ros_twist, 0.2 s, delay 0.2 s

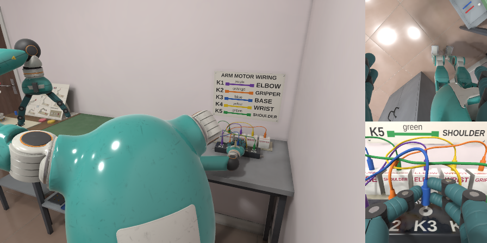R 341 -645 889, 70 -71 -1, -71 -70 6, 5, tips 0 -12 145, 12 9 146, -12 10 147. L 366 244 1179, 0 0 -100, 0 -100 0, 126, tips 0 75 145, 12 -74 147, -12 -74 147. Base. Camera -541 104 1453, 85 -39 -36, -42 -91 -1

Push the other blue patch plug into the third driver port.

right_twist: {linear: {x: 0.000, y: 0.000, z: -0.033}, angular: {x: 0.00, y: 0.00, z: 0.00}}
right_gripper: {position: 0.000}
right_thumb: {thumb_x: 0.000, thumb_y: 0.000, thumb_z: 0.000}
right_index: {index_x: 0.000, index_y: 0.000, index_z: 0.000}
right_middle: {middle_x: 0.000, middle_y: 0.000, middle_z: 0.000}
left_twist: {linear: {x: 0.000, y: 0.000, z: 0.000}, angular: {x: 0.00, y: 0.00, z: 0.00}}
left_gripper: {position: 0.126}
left_thumb: {thumb_x: 0.000, thumb_y: 0.000, thumb_z: 0.000}
left_index: {index_x: 0.000, index_y: 0.000, index_z: 0.000}
left_middle: {middle_x: 0.000, middle_y: 0.000, middle_z: 0.000}
cmd_vel: {linear: {x: 0.000, y: 0.000}, angular: {z: 0.00}}
